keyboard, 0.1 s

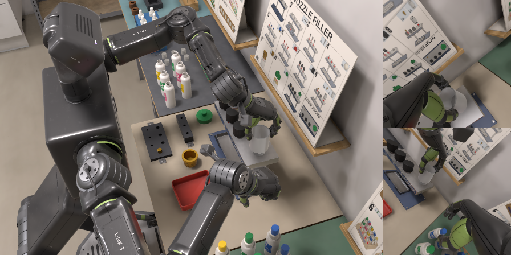R 116 894 570, -1 100 0, 81 1 59, 45, tips 15 17 124, 24 77 125, 7 77 125, -10 40 65, -21 39 59. L 154 899 786, -1 100 1, -97 -1 -24, 49, tips 16 -12 125, 24 -75 125, 6 -75 125, -10 -40 60, -21 -40 54. Base. Camera 1151, -4 74 67, 100 5 0

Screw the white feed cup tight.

L> a1 s1 e11 x15
